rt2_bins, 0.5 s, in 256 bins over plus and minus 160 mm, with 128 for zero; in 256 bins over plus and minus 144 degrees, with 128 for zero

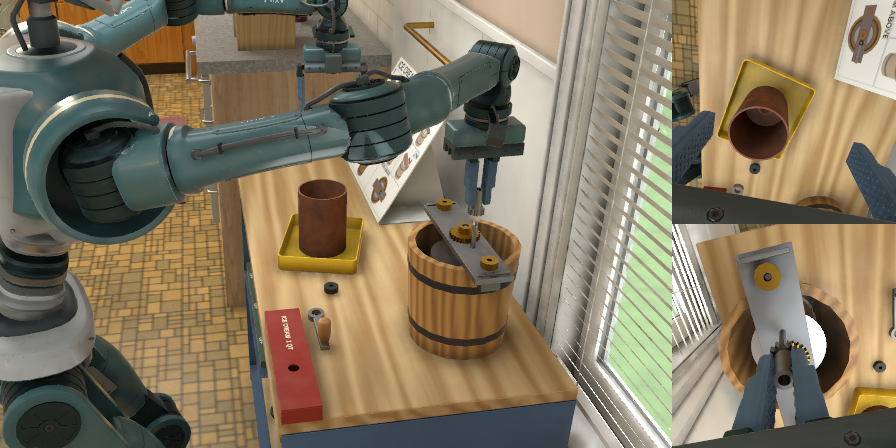R 596 -232 284, 0 0 -100, -96 27 0, 14. L 584 244 290, 0 0 -100, 92 -38 0, 110. Base. Camera -91 -1069 786, 41 79 -46, 89 -46 1

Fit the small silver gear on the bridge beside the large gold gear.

0 129 129 110 128 128 128 255 128 128 128 128 128 128 1 128 128 128
